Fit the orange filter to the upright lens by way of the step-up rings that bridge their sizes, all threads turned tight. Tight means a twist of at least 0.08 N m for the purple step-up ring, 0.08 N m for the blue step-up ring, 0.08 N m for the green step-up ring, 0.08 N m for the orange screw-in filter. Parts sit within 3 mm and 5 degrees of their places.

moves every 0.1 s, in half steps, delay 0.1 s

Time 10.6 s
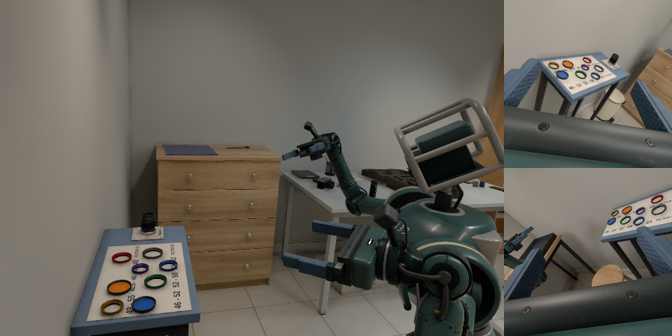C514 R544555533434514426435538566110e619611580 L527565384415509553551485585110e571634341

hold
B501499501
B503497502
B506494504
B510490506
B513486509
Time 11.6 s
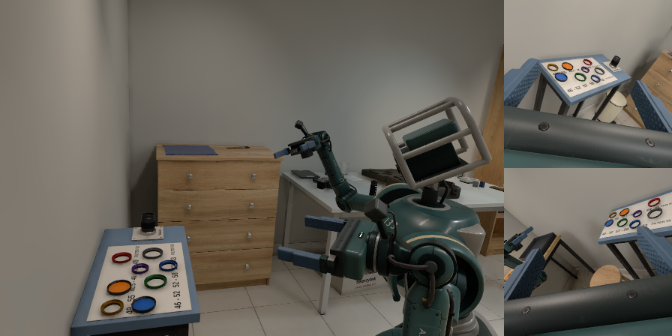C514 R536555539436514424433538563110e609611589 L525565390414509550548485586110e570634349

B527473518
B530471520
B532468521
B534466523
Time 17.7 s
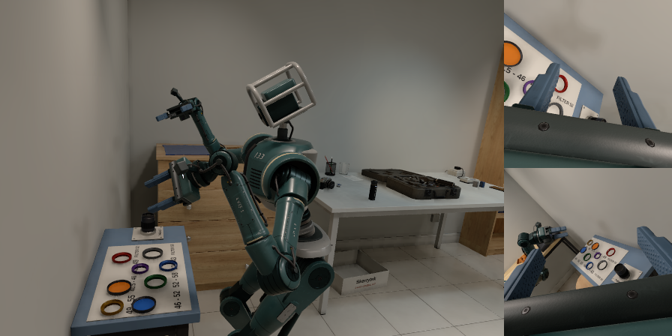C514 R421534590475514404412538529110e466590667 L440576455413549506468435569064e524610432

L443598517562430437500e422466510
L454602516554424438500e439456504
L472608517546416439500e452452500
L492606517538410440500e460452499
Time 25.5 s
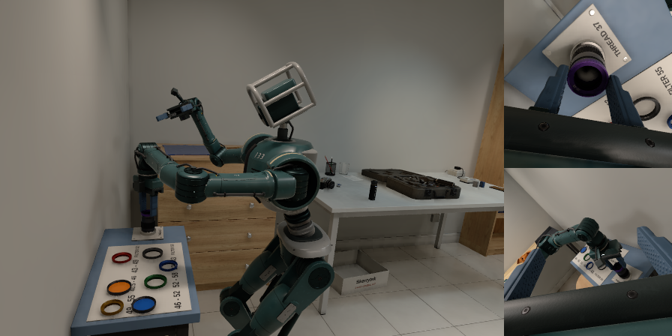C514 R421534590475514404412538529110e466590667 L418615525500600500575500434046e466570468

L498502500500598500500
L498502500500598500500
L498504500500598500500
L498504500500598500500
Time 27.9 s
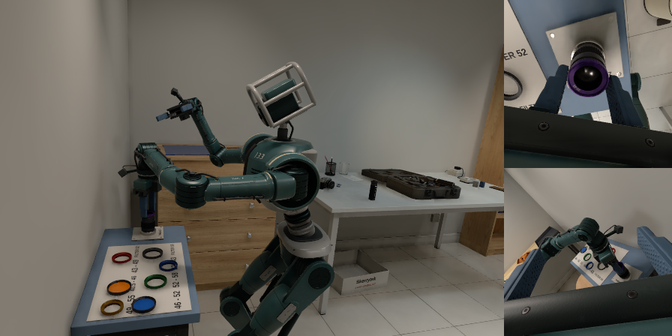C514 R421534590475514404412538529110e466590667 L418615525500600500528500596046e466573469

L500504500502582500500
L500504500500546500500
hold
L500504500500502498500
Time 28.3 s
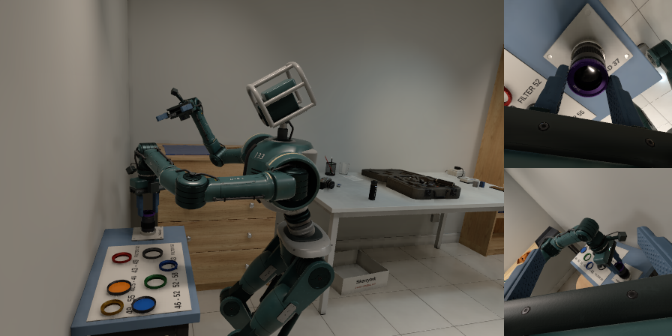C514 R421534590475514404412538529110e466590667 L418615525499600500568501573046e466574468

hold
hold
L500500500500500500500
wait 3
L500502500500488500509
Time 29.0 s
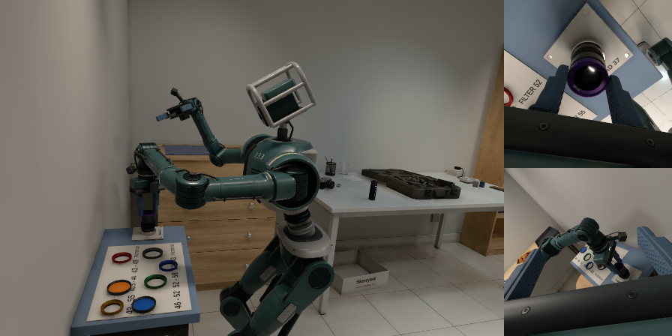C514 R421534590475514404412538529110e466590667 L418615525500600500569500573046e466574469

L500502500500472500500
L500504500500440500500
L500500500500408500500
L500500500500390500500
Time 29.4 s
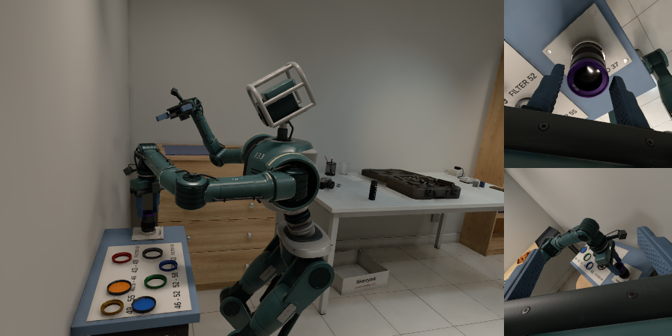C514 R421534590475514404412538529110e466590667 L418616525500600500551500586055e466574468

L500500500500386500500e500502500
L500500500498388500500
L500500500498388500500
L500500500498386502500
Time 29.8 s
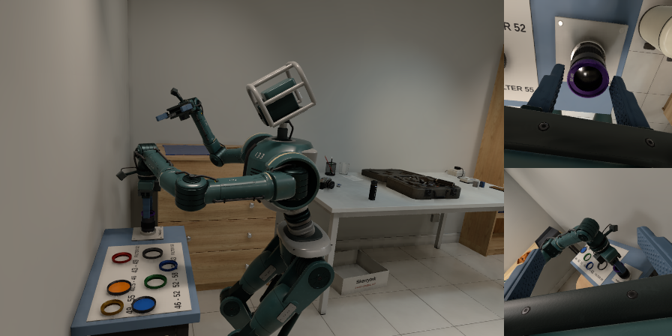C514 R421534590475514404412538529110e466590667 L418616525500600500474500596055e466575469

L500500500500386502500e498500502
L500498500500386500500
L500500500500386500500
L500500500500386500500
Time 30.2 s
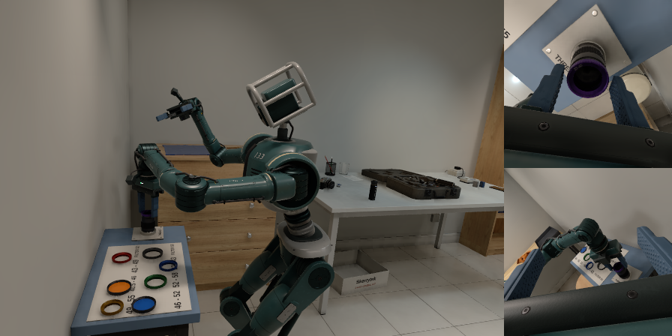C514 R421534590475514404412538529110e466590667 L418616525500600500411500546055e466576469

L500500500498386500500
L500500500498386500500e500502502
L500500500500388500500e501486496
L500500500500386500500e501476494
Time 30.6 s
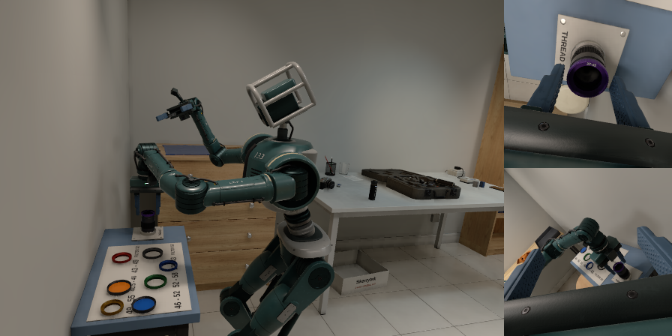C514 R421534590475514404412538529110e466590667 L418616525500600500406500466055e466577469

L500500500500386500500
L500500500500386500500
L500500500500386500500
L500500500498386500500
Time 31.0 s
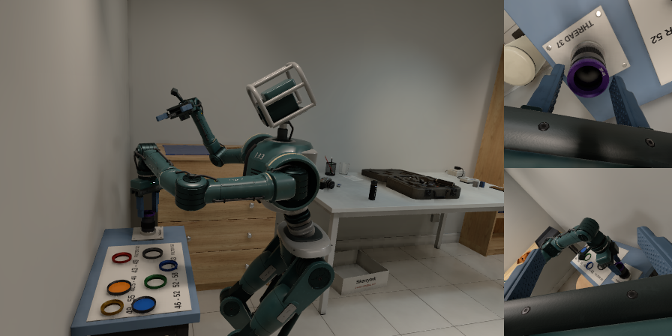C514 R421534590475514404412538529110e466590667 L418615525500600500461500408055e466575469

L500500500498388500500e500502502
L500500500500388502500
L500500500500386502500
L500500500500386500500e500504500
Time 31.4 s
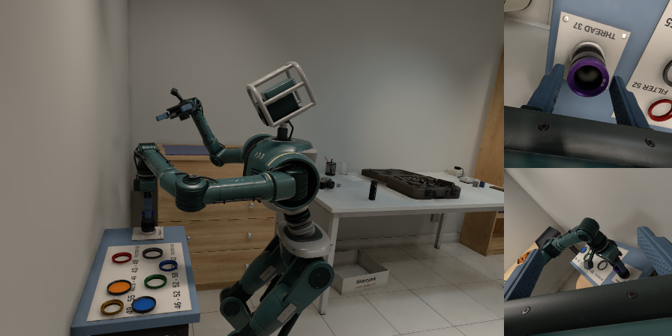C514 R421534590475514404412538529110e466590667 L418615525500600500541500409055e466576469

L500500500500388500500
L500498500500386500500
L500498500500386500500
L500500500500386500500e500500500
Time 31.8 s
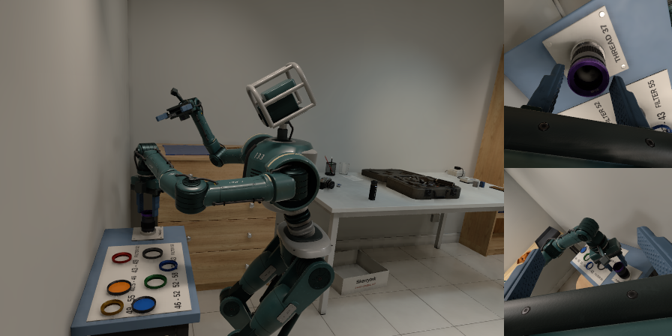C514 R421534590475514404412538529110e466590667 L418615525500600500595500468055e466577469

L500502500498394500500
L500500500498432500500
L500500500500474500500
L500500500
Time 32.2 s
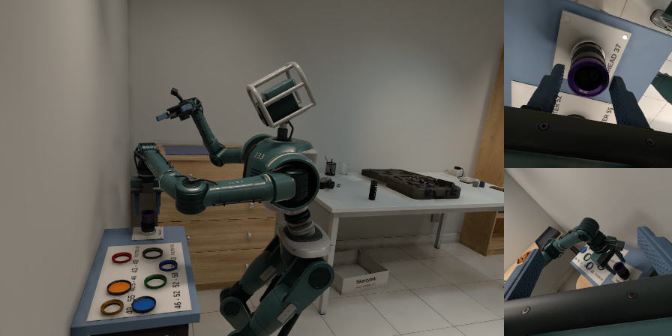C514 R421534590475514404412538529110e466590667 L418615525500600500593500537055e465578469

hold
L500500500500502500489
L500500500500512500500
L500500500500528500500
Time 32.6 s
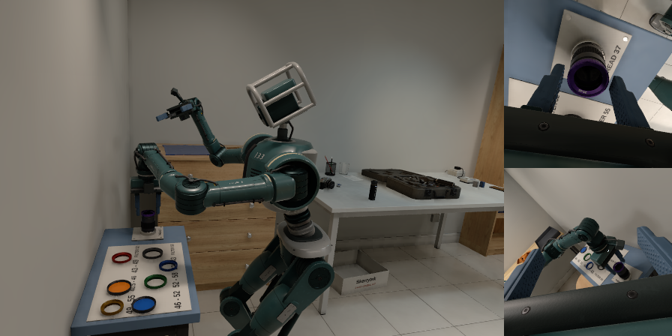C514 R421534590475514404412538529110e466590667 L418615525500600500593500537050e466578469

L500500500500562500500
L500500500500592500500
L500500500500608500497
L500500500500614500500e500492498
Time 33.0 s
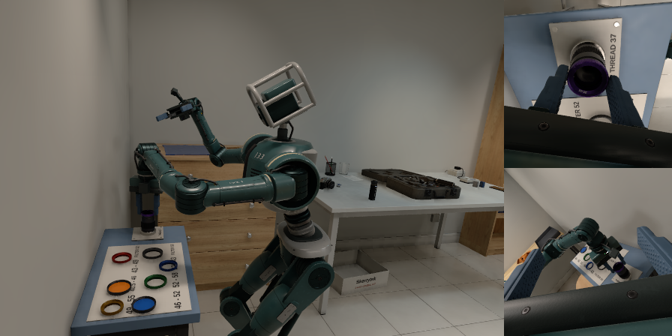C514 R421534590475514404412538529110e466590667 L418615525500600500599500488046e466578469

L500500500500614500500
L500500500502612498500
L500500500502612498500
L500500500500612500500e500492498
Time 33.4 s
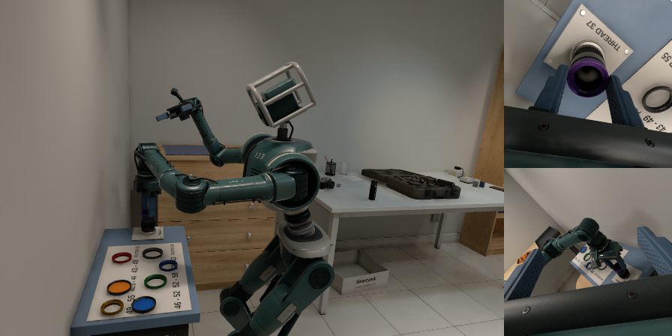C514 R421534590475514404412538529110e466590667 L418615525500600500566500425046e466577469

L500500500500614500500
L500500500500614500500
L500500500500614500500
L500500500502614500500e501490496
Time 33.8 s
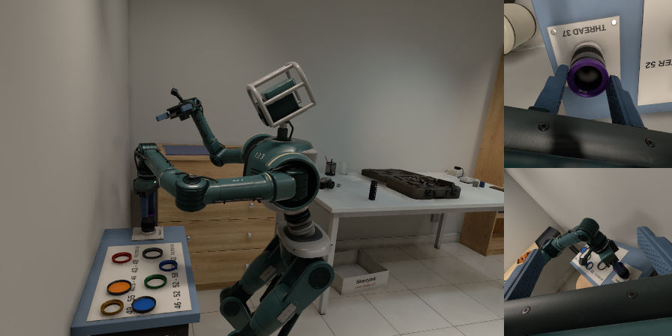C514 R421534590475514404412538529110e466590667 L418615525500600500480500402046e466576469

L500500500502612498500
L500500500500612498500
L500498500500614500500
L500498500502612500500
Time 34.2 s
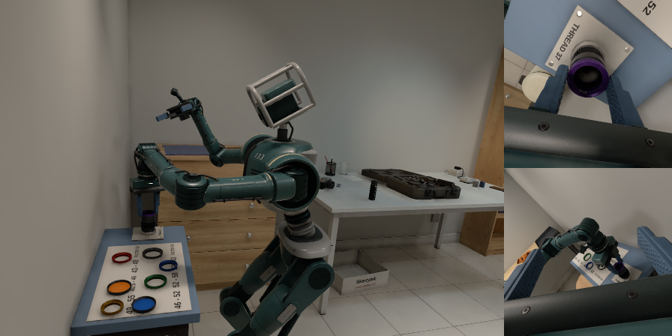C514 R421534590475514404412538529110e466590667 L418615525500600500420500439046e466574469

L500498500502614500500
L500498500500612500500e500488498
L500498500500612500500
L500498500500614500500
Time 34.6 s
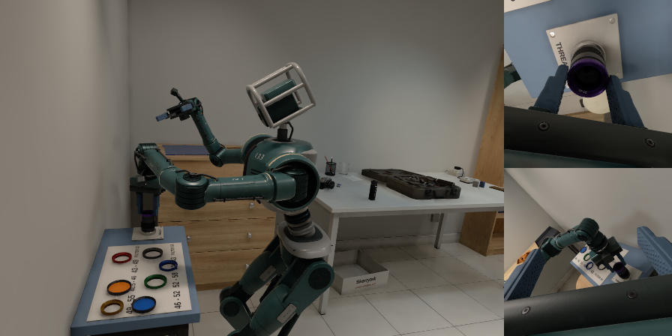C514 R421534590475514404412538529110e466590667 L418615525500600500404500526046e466574468

L500498500500612500500
L500498500500612500500
L500498500500612498500
L500498500500614498500e500490500
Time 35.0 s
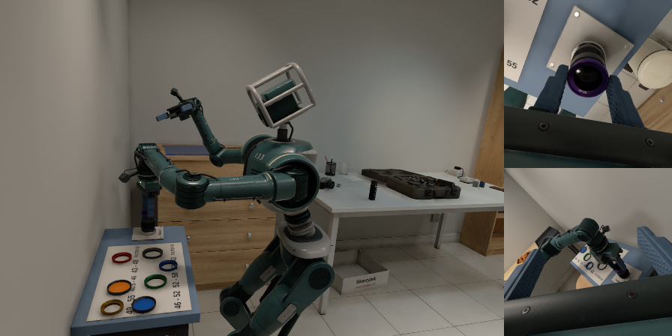C514 R421534590475514404412538529110e466590667 L418616525500600500453500588046e466574468

L500498500500614500500
L500498500502614500500
L500498500502612500500
L500498500500606500500
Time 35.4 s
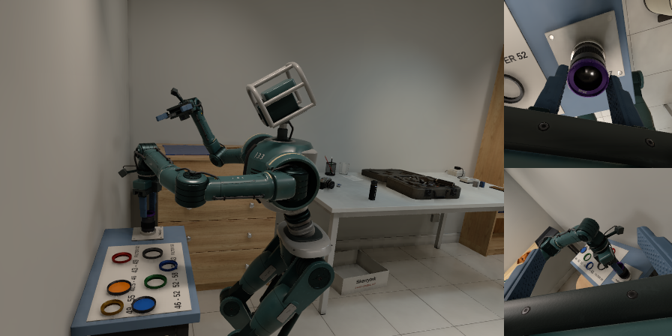C514 R421534590475514404412538529110e466590667 L418616525500600500534500594046e466573468

L500498500500566500500
L500498500500526500500
hold
hold
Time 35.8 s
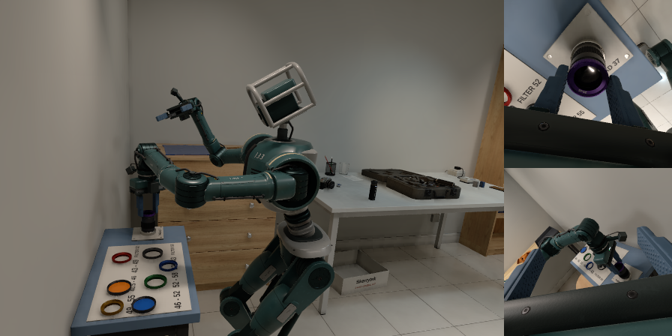C514 R421534590475514404412538529110e466590667 L418616525500600500568500574046e466573468

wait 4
L500496500
hold
hold
L500496500500490500509
L500496500500474500500
L500498500500440500500e500494498
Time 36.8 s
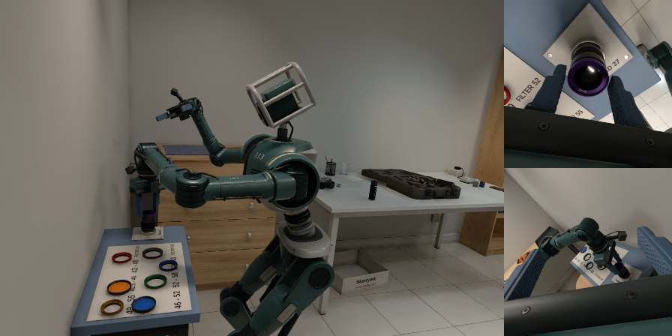C514 R421534590475514404412538529110e466590667 L418615525500600500564500577055e466573468

L500502500500408500500
L500502498500390500500
L500502500500388500500
L500500500498388500500e500496500
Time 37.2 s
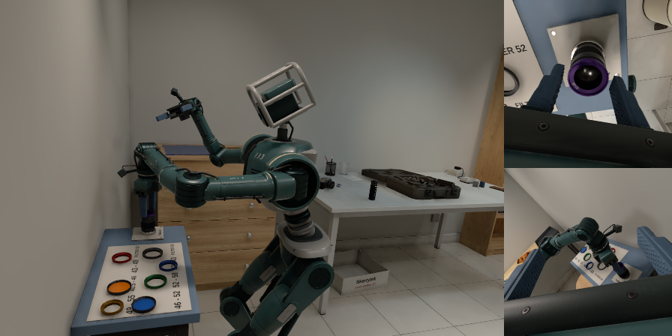C514 R421534590475514404412538529110e466590667 L418615525500600500503500600055e466573468

L500500500498386500500
L500500500500386500500
L500502500500388500500
L500500500498388500500
